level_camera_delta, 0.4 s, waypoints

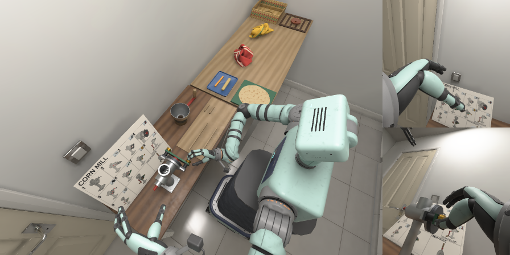R 2 792 284, -88 32 -35, -42 -87 26, 40, tips 12 12 104, 18 65 105, 4 64 105. L -119 466 43, -20 50 84, 97 22 10, 81, tips 13 10 103, 18 -89 104, 3 -89 105. Base. Camera 982, 0 86 51, 100 0 0

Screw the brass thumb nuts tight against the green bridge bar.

R490539506500500500497t501503500i500500500m500500500 L501500499500500500500 B500500500
